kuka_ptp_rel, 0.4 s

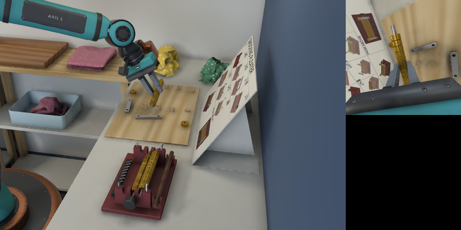R joints -38 -8 116 -17 44 -53, 568 338 111, 50 13 -86, -85 -15 -51, 20. Camera 984 -684 688, -28 81 -52, 94 34 2

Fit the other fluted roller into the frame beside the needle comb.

PTP_REL {A1 11.32, A2 -2.81, A3 0.99, A4 10.48, A5 0.55, A6 -16.69}
GRIP(0.4)
